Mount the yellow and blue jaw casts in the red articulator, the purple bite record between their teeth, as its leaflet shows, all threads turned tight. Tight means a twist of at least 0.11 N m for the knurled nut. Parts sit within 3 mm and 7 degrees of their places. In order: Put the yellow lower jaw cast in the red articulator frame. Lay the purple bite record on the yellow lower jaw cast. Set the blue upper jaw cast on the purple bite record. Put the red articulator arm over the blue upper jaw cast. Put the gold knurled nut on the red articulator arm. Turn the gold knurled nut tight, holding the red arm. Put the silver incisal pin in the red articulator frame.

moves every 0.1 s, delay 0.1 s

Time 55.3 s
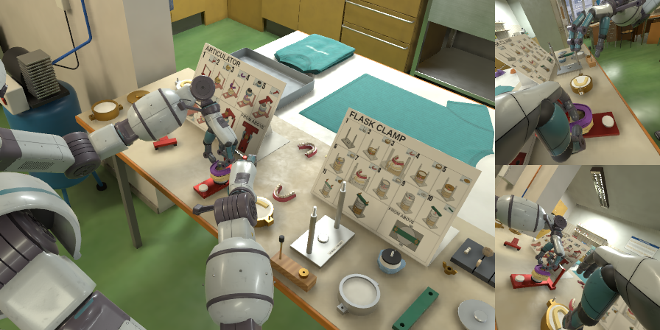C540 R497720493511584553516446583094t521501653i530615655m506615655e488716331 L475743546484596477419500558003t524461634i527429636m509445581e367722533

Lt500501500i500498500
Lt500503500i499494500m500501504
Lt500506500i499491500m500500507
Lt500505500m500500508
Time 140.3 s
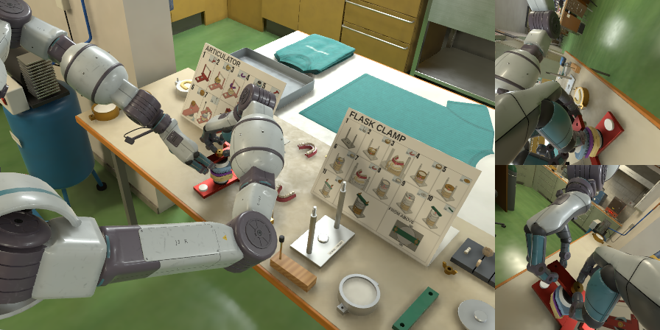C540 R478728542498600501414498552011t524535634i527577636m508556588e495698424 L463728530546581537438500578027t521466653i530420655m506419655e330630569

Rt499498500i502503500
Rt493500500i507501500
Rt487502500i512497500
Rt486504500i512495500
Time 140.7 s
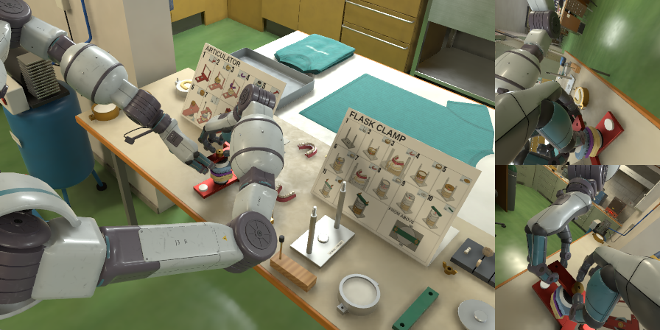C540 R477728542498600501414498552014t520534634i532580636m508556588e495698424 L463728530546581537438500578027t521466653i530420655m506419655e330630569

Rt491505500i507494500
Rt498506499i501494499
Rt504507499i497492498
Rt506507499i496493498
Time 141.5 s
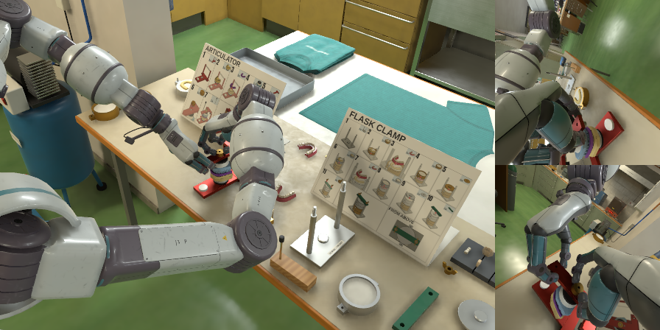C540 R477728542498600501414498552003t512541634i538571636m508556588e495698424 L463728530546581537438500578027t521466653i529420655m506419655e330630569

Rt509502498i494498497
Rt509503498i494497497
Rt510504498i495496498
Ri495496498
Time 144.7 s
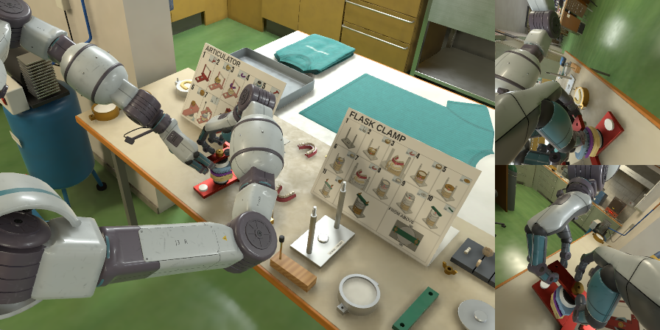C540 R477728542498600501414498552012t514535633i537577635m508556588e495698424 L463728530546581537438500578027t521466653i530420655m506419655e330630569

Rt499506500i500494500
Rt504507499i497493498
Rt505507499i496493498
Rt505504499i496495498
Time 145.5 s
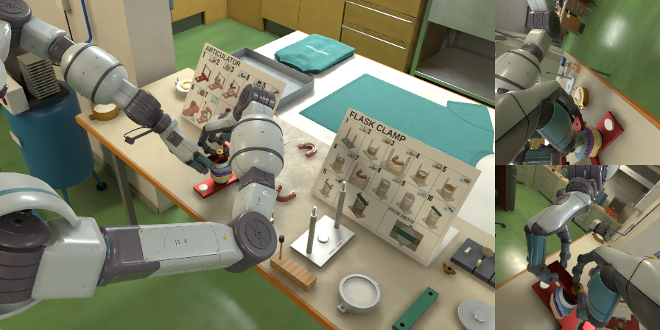C540 R477728542498600501414498552005t514539634i537573636m508556588e495698424 L463728530546581537438500578027t521466653i530420655m506419655e330630569

Rt509503498i494496497
Rt508504498i494496498
Rt507504498
Rt506505498
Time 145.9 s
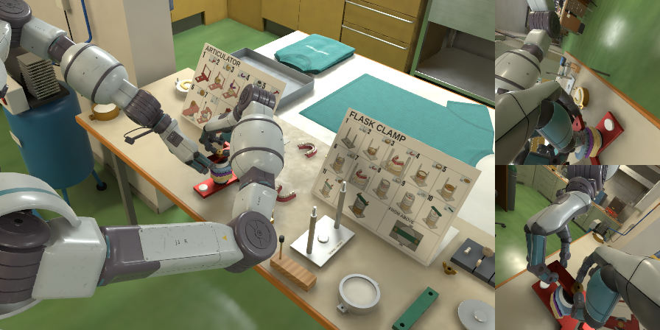C540 R477728542498600501414498552009t522536634i529575636m508556588e495698424 L463728530546581537438500578027t521466653i530420655m506419655e330630569

Rt502499499i499502499
Rt501497499i499505499
Rt499498500i501504500
Rt494499500i506502500
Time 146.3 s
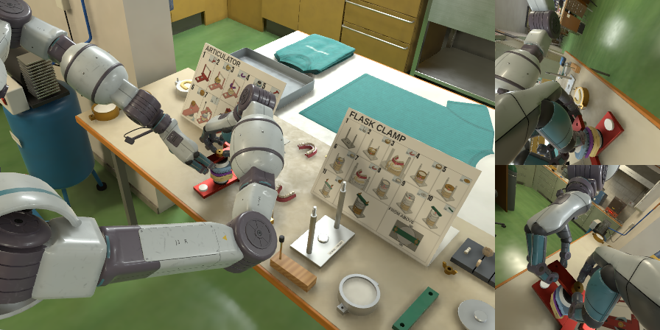C540 R477728542498600501414498552013t524534633i527579635m508556588e495698424 L463728530546581537438500578027t521466653i530420655m506419655e330630569

Rt488501500i511498500
Rt486504500i513495500
Rt490505500i508494500
Rt497506500i502494500
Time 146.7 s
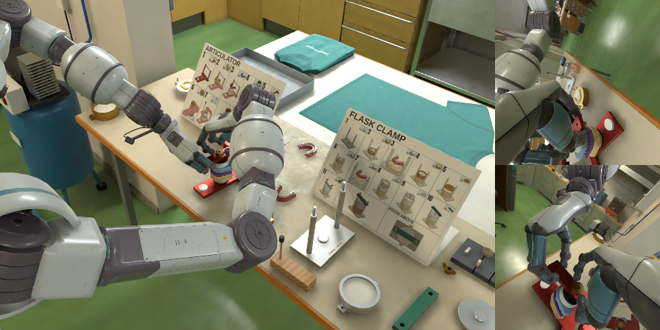C540 R477728542498600501414498552010t511536634i540577636m508556588e495698424 L463728530546581537438500578027t521466653i530420655m506419655e330630569

Rt503507499i497493498
Rt506507499i496492498
Ri496494498
Rt505503499i496496498
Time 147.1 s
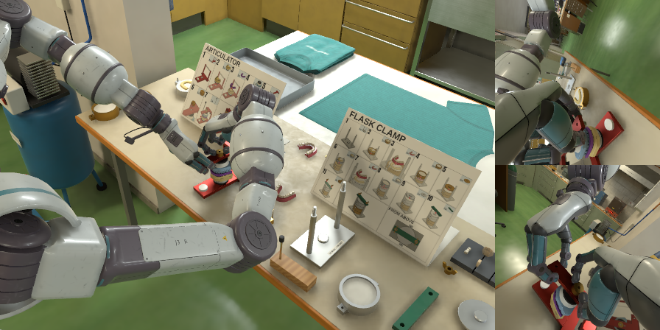C540 R477728542498600501414498552002t511541634i539571635m508556588e495698424 L463728530546581537438500578027t521466653i530420655m506419655e330630569

Rt506502499i495497498
Rt507502499i495497498
Rt508502498i494497497
Rt508503498i494497497
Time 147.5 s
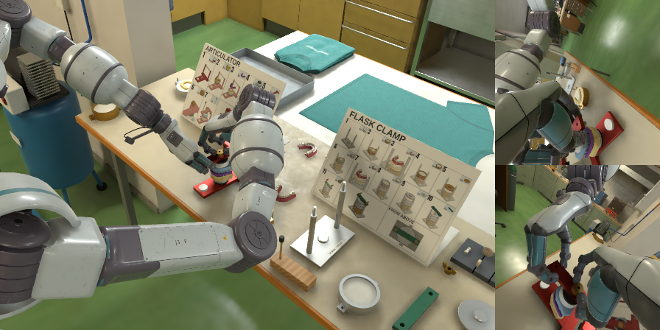C540 R477728542498600501414498552005t515539634i536573636m508556588e495698424 L463728530546581537438500578027t521466653i530420655m506419655e330630569

Rt508503498i494497497
Rt508504498i495496498
hold
Rt503499500i498501500
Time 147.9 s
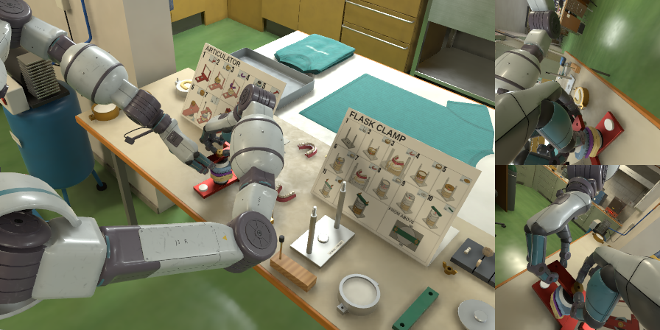C540 R478728542498600501414498552009t523536634i528575636m508556588e495698424 L463728530546581537438500578027t521466653i530420655m506419655e330630569

Rt502498500i500504500
Rt501497499i500504499
Rt497498499i504503499
Rt490500500i509499500
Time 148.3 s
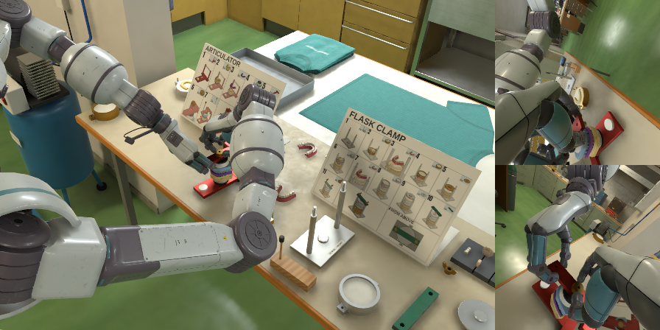C540 R477728542498600501414498552013t525534633i527579635m508556588e495698424 L463728530546581537438500578027t521466653i530420655m506419655e330630569

Rt486503500i513496500
Rt487504500i510494500
Rt494505500i504494500
Rt501507500i499493499
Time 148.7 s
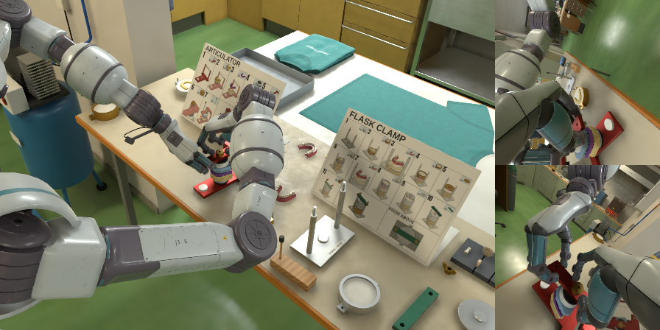C540 R477728542498600501414498552009t509536633i541575635m508556588e495698424 L463728530546581537438500578027t521466653i530420655m506419655e330630569

Rt505508499i496493498
Rt506506499i496494498
hold
Rt505503499i496496498
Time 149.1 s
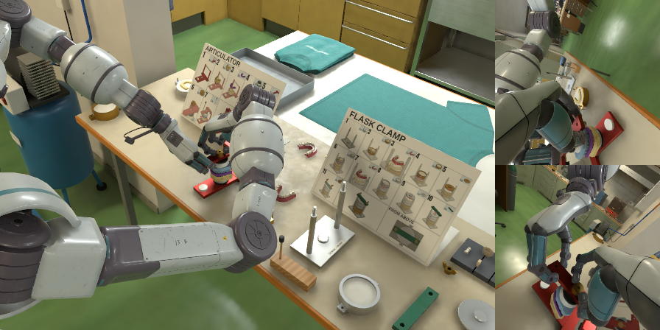C540 R477728542498600501414498552002t512541634i539571635m508556588e495698424 L463728530546581537438500578027t521466653i530420655m506419655e330630569

Rt506502499i495497498
Rt508502499i494498498
Rt509502498i494497497
Rt509503498i494497497
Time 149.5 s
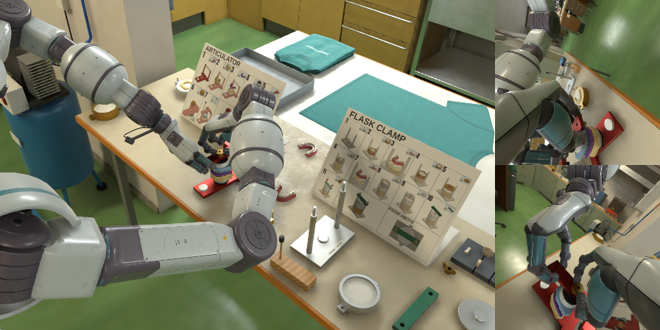C540 R477728542498600501414498552006t516538634i534574636m508556588e495698424 L463728530546581537438500578027t521466653i530420655m506419655e330630569

Rt508504497i495496497
Rt507504498i496496498
Rt504499500i497500500
Rt502498500i498503500
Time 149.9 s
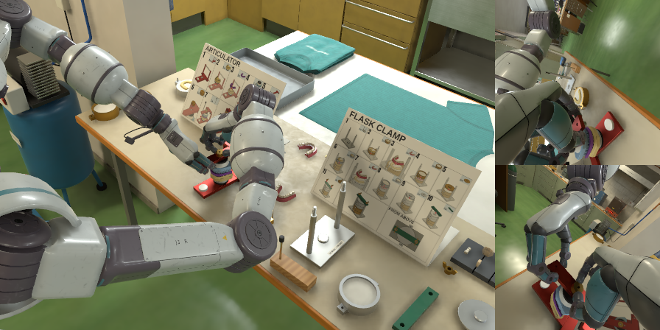C540 R478728542498600501414498552009t523536634i528576636m508556588e495698424 L463728530546581537438500578027t521466653i530420655m506419655e330630569

Rt501497499i500505499
Rt498498499i502503499
Rt493500500i507501500
Rt488502500i512497500 Li500511497m500506497
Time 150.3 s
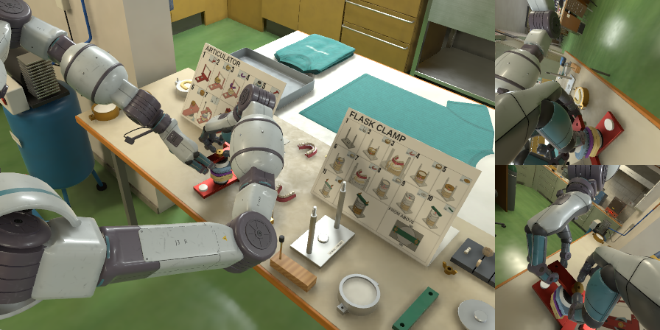C540 R477728542498600501414498552014t523533633i528580635m508556588e495698424 L463728530546581537438500578027t521466653i530420655m506419655e330630569

Rt486504500i512495500
Rt491505500i507494500
Rt498506500i501494500
Rt504507499i497492498
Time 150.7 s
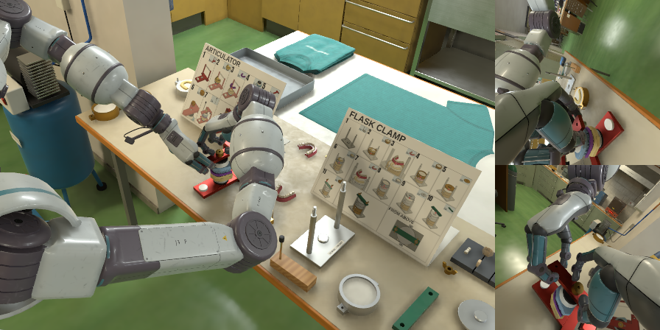C540 R477728542498600501414498552007t509538634i541574635m508556588e495698424 L463728530546581537438500578026t521466653i530420655m506419654e330630569

Rt506508499i496492498
Rt505504499i496495498
Rt505503499
Rt506502499i495497498
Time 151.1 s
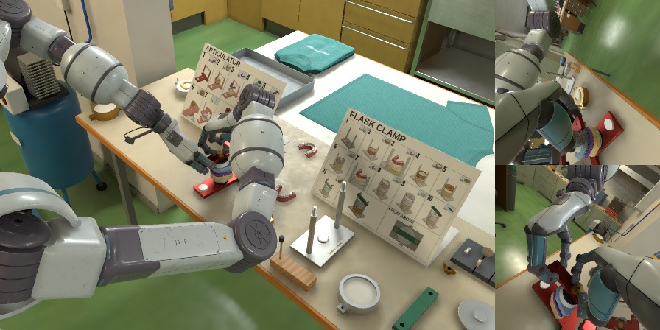C540 R477728542498600501414498552002t512541634i539571635m508556588e495698424 L463728530546581537438500578026t521466653i530420655m506419654e330630569

Rt507502499i495498498
Rt508502499i494498498
Rt509502498i494497497
Rt509503498i494496498
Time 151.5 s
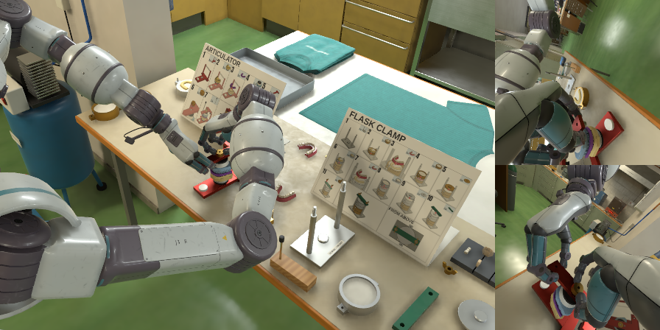C540 R477728542498600501414498552007t517538634i534574636m508556588e495698424 L463728530546581537438500578026t521466653i530420655m506419654e331630569

Rt508504498i495496498
hold
Rt502499499i498502499
Rt502498499i500505499
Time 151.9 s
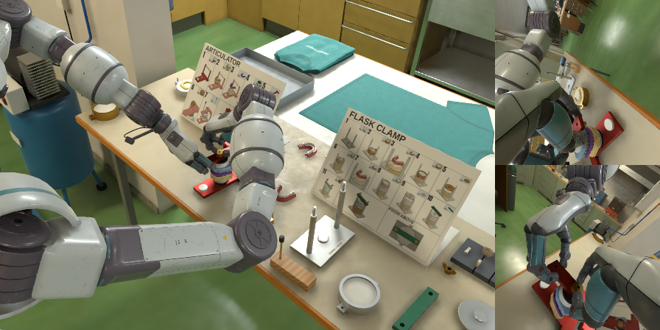C540 R478728542498600501414498552009t524536634i527575636m508556588e495698424 L463728530546581537438500578026t521466653i530420655m506419654e331630569

Rt500497499
Rt495499500i505502500
Rt489501500i510498500
Rt486503500i513495500
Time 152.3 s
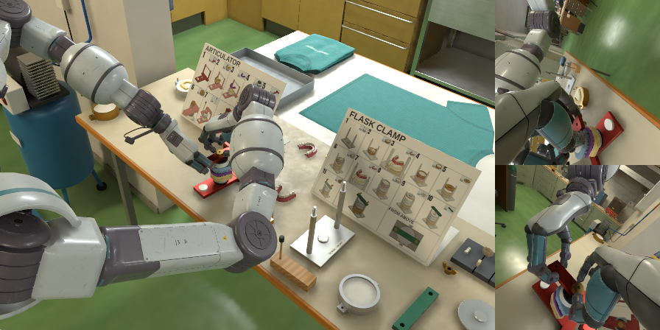C540 R477728542498600501414498552014t521533633i530580635m508556588e495698424 L463728530546581537438500578026t521466653i530420655m506419654e330630569

Rt489505500i509494500
Rt495505500i503494500
Rt502507500i498493499
Rt505508499i496493498
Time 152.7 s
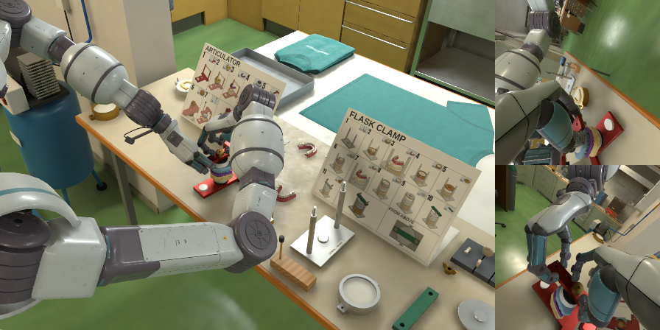C540 R477728542498600501414498552005t509539634i540573635m508556588e495698424 L463728530546581537438500578026t521466653i530420655m506419654e330630569

Rt506505499
Rt505503499i496496498
Rt506502499i496497498
Rt507502499i495497498
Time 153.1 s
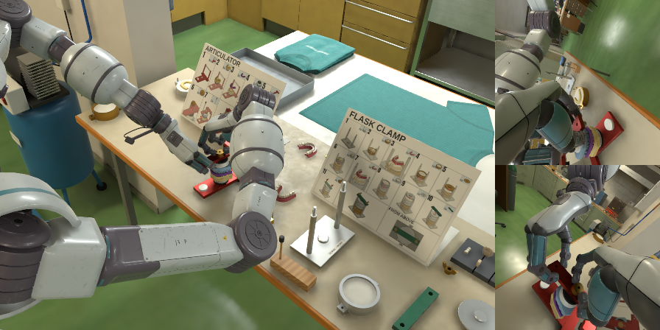C540 R477728542498600501414498552002t512541634i538571635m508556588e495698424 L463728530546581537438500578026t521466653i530420655m506419654e331630569

Rt508502499i495498498
Rt508502498i494497498
Rt509503498i494497498
Rt508504498i494496498
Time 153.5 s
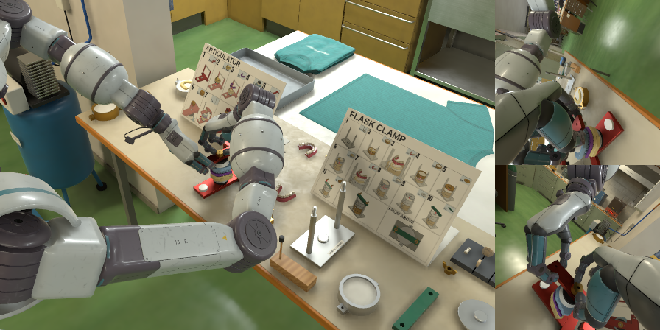C540 R477728542498600501414498552008t518537634i532574636m508556588e495698424 L463728530546581537438500578026t521466653i530420655m506419654e331630569

Rt507505498
Rt504499499i498501499
Rt502498499i499504499
Rt501498499i500505499
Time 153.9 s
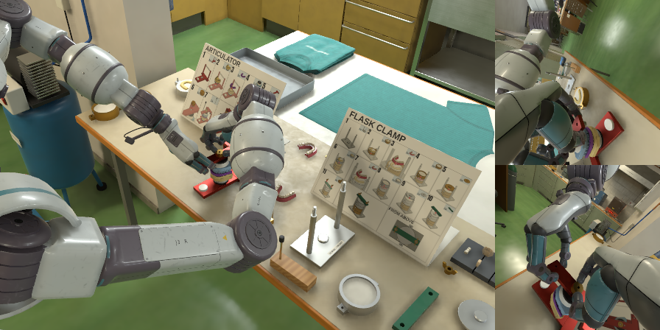C540 R478728542498600501414498552011t524535634i527576636m508556588e495698424 L464728530546581537438500578026t521466653i530420655m506419654e331630569

Rt497498500i503503500
R500500500t492500500i509500500
Rt487502500i512496500
Rt487505500i511494500
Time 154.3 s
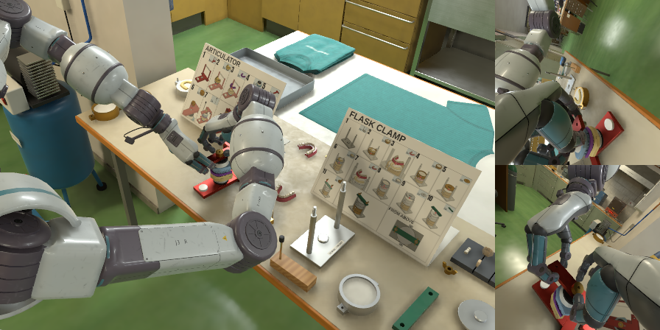C540 R477728542498600501414498552014t519533634i533580635m508556588e495698424 L463728530546581537438500578026t521466653i530420655m506419654e330630569

Rt492505500i505494500
Rt499506500i500493499
Rt504507499i496493498
Rt506507499i496493498
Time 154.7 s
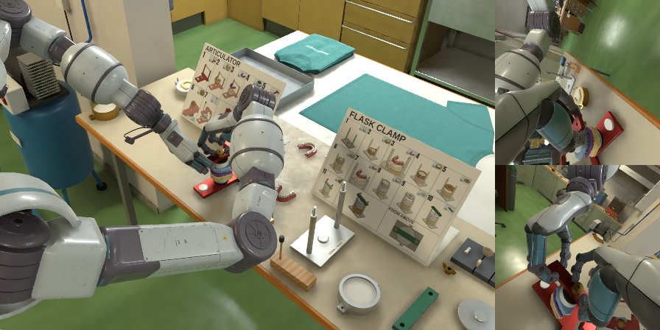C540 R477728542498600501414498552004t510540634i540572635m508556588e495698424 L463728530546581537438500578026t521466653i530420655m506419654e331630569

Rt505504499i496496498
R500500500t505503499
Rt506502499i495497498
Rt508502499i495497498
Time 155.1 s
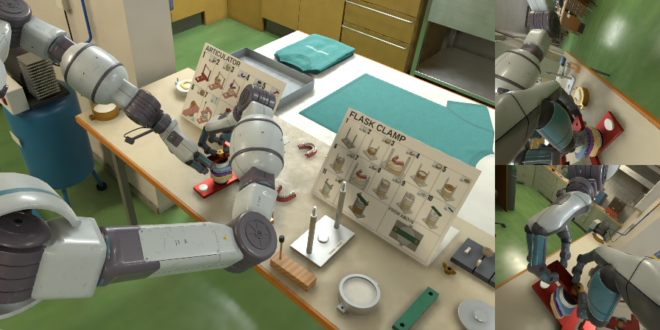C540 R477728542498600501414498552003t512541634i538571635m508556588e495698424 L463728530546581537438500578026t521466653i530420655m506419654e331630569

Rt509502499i494498498
Rt509503498i494497498
Rt509504498i495496498
Rt508504498i496496498
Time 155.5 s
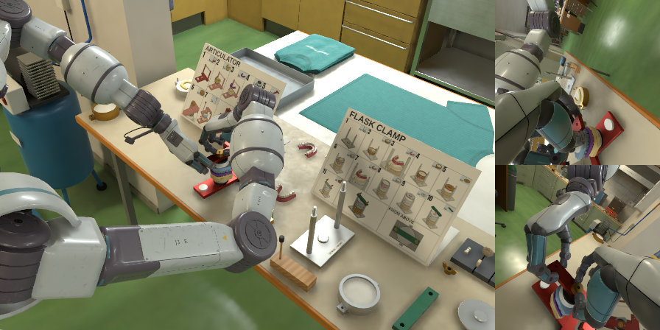C540 R477728542498600501414498552008t519537634i531575636m508556588e495698424 L463728530546581537438500578026t521466653i530420655m506419654e331630569

Lm500505499
Rt503499499i498502499
Rt502498499i500505499
Rt499498499i501504499
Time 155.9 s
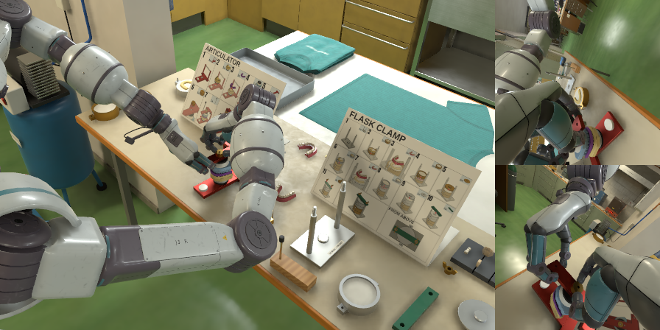C540 R478729542498600501414498552011t524535634i527577636m508556588e495698424 L463728530546581537438500578027t521466653i530420655m506419654e330630569

Rt494499500i506502500
Rt488501500i511498500
Rt486504500i513495500
Rt490505500i508494500
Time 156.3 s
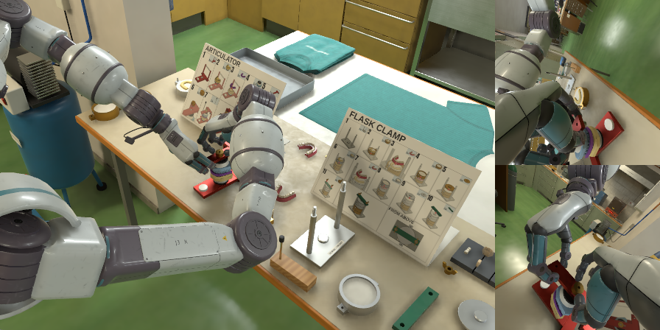C540 R477728542498600501414498552013t516534634i536579635m508556588e495698424 L463728530546581537438500578027t521466653i530420655m506419654e330630569

Rt497506500i502494500
Rt503507499i497493499
Rt505508499i495492498
Rt505504499i496495498
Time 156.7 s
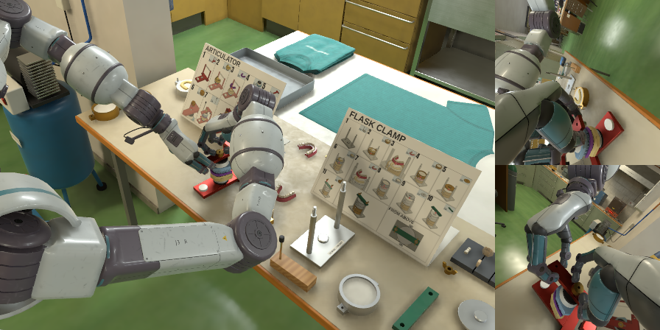C540 R477729542498600501414498552002t511541633i539571635m508556588e495698424 L463728530546581537438500578027t521466653i530420655m506419654e330630569

Rt505503499
Rt506502499i496497498
Rt507502499i495497498
Rt508502499i494498498
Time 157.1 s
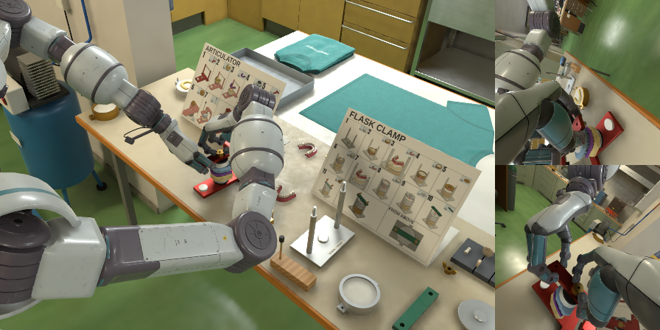C540 R477728542498600501414498552004t513540634i537572636m508556588e495698424 L463728530546581537438500578027t521466653i530420655m506419654e330630569

Rt509502498i494497497
Rt509503498i494497497
Rt508504498i495496498
Rt507505498
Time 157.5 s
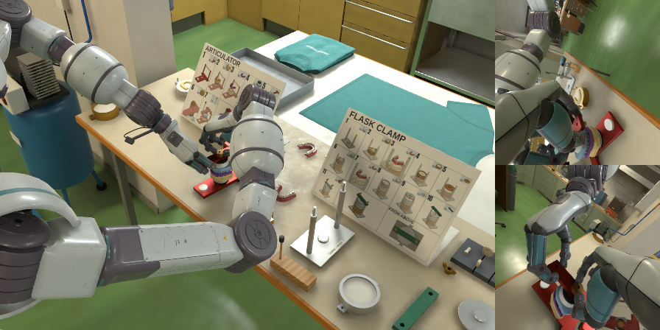C540 R478729542498600501414498552009t520537634i529575636m508556588e495698424 L463728530546581537438500578027t521466653i530420655m506419654e330630569

Rt503499500i498501500
Rt503498499i500504499
Rt501497499
Rt497499499i504502499
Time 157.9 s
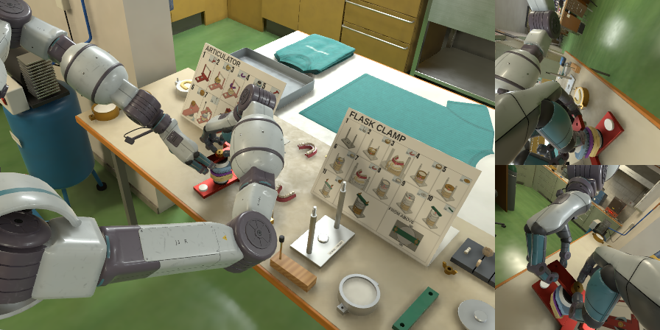C540 R478729542498600501414498552012t524534634i527578635m508556588e495698424 L463728530546581537438500578027t521466653i530420655m506419654e330630569

Rt490501500i509499500
Rt487503500i513496500
Rt488504500i511495500
Rt494505500i504494500
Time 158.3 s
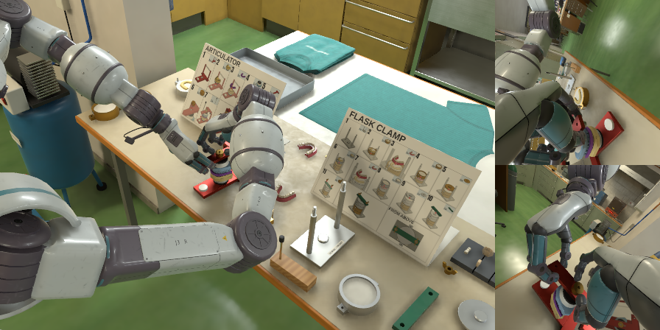C540 R477728542498600501414498552011t513535633i538577635m508556588e495698424 L463728530546581537438500578027t521466653i530420655m506419654e330630569

Rt501507500i499493500
Rt505508499i496492498
Rt506506499i496494498
Rt505504499
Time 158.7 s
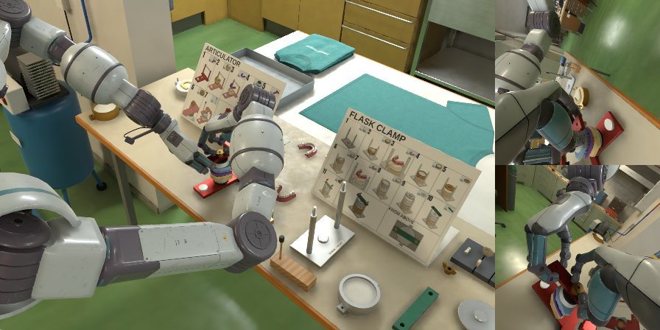C540 R477729542498600501414498552002t511541634i540571635m508556588e495698424 L463728530546581537438500578027t521466653i530420655m506419654e330630569

Rt505503499i495497498
Rt506502499i495497498
Rt507502499i494497498
Rt509502498i494497497
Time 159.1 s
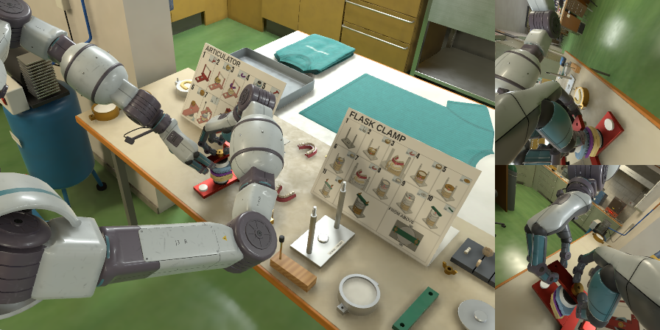C540 R477728542498600501414498552004t514539634i536573636m508556588e495698424 L463728530546581537438500578027t521466653i530420655m506419654e330630569

Rt509503498i494497497
Rt509504498i495496498
Rt508505498i496496498
Rt504499500i497500500
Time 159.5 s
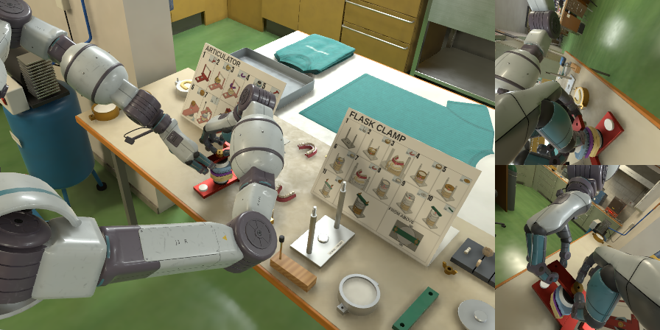C540 R478729542498600501414498552009t521536634i528576636m508556588e495698424 L463728530546581537438500578027t521466653i530420655m506419654e330630569

Rt503499499i499503499
Rt502497499i500504499
Rt500498499i503503499
Rt493500500i507500500
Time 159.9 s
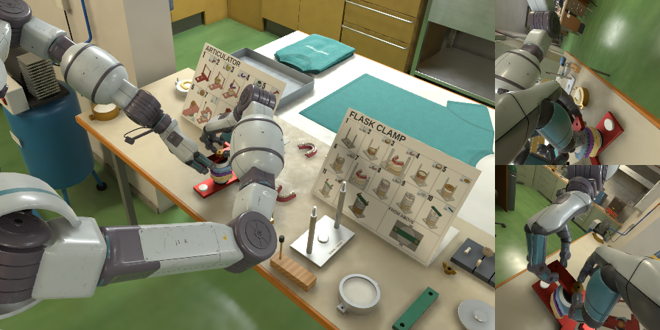C540 R477729542498600501414498552013t524534634i527579635m508556588e495698424 L463728530546581537438500578027t521466653i530420655m506419654e330630569

Rt488502500i512497500
Rt486504500i512495500
Rt491505500i507495500
Rt498506500i501494500
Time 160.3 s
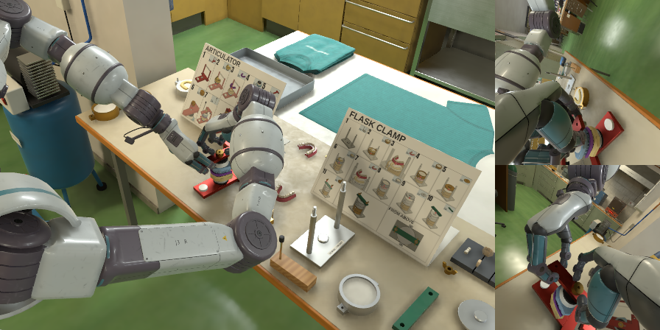C540 R477729542498600501414498552010t511536634i540576635m508556588e495698424 L463728530546581537438500578027t521466653i530420655m506419654e330630569

Rt504507499i497492499
Rt506508499i496492498
Rt505504499i496495498
Rt505503499
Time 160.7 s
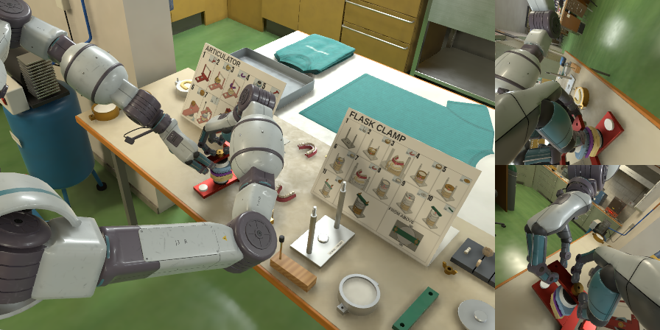C540 R477728542498600501414498552002t511541634i540571636m508556588e495698424 L463728530546581537438500578027t521466653i530420655m506419654e330630569

Rt506502499i495497498
Rt507502499i494497498
Rt509502498i494498497
Rt509503498i494497497
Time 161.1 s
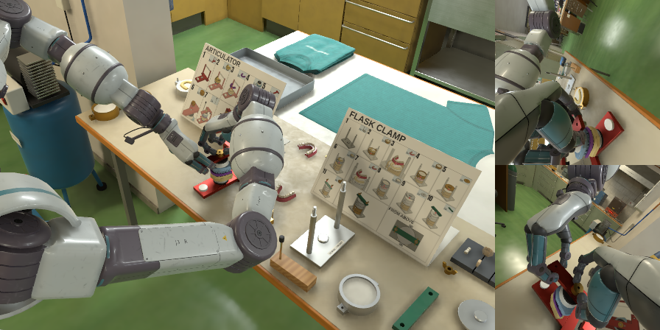C540 R477728542498600501414498552006t514538634i535573636m508556588e495698424 L463728530546581537438500578027t521466653i530420655m506419654e330630569

Rt509504498i494497497
Rt508504498
Rt507505498i497495498
Rt504499500i499501500
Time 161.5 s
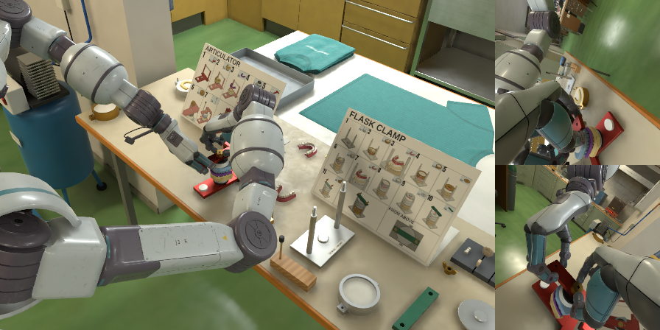C540 R478729542498600501414498552009t522536634i528576636m508556588e495698424 L463728530546581537438500578027t521466653i530419655m506419654e330630569

Rt502497500i500504500
Rt500497499
Rt496499499i505502499
Rt490501500i510499500
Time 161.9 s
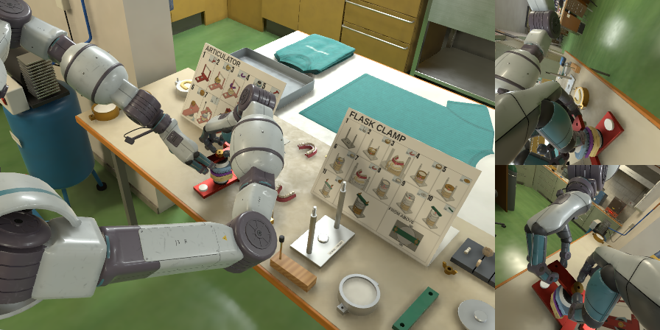C540 R477729542498600501414498552014t524533634i527579636m508556588e495698424 L463728530546581537438500578027t521466653i530420655m506419654e330630569

Rt486504500i513495500
Rt489505500i509494500
Rt495506500i503494500
Rt502507500i498493499
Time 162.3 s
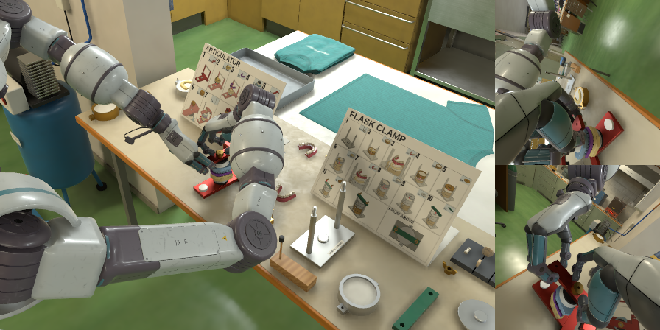C540 R477729542498600501414498552008t510537634i541575635m508556588e495698424 L463728530546581537438500578027t521466653i530420655m506419654e330630569

Rt505507499i496493498
Rt505505499i496494498
Rt505504499
Rt506503499i496496498
Rt507502498i495497497
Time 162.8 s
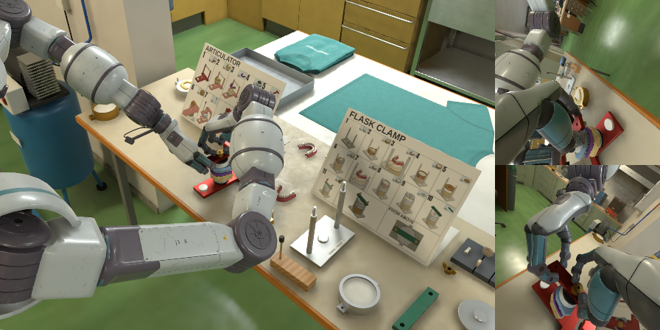C540 R477728542498600501414498552002t512541634i539571636m508556588e495698424 L463728530546581537438500578027t521466653i530420655m506419654e330630569

Rt509502498i494497497
Rt509502498i493497497
Rt510503498i494497498
Rt509504498i495496498
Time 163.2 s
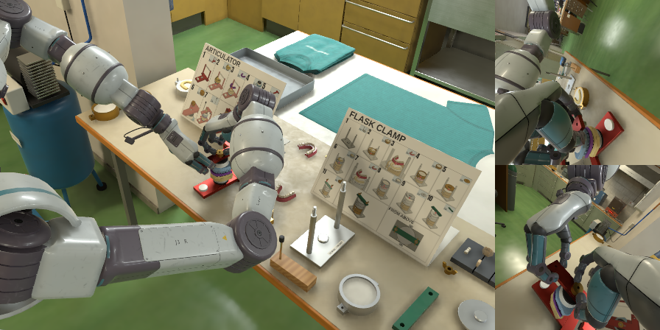C540 R477729542498600501414498552007t517537634i533574636m508556588e495698424 L463728530546581537438500578027t521466653i530419655m506419654e330630569

Ri496495498
Rt503499500i497500500
Rt502498499i499503499
Rt501497499i500505499
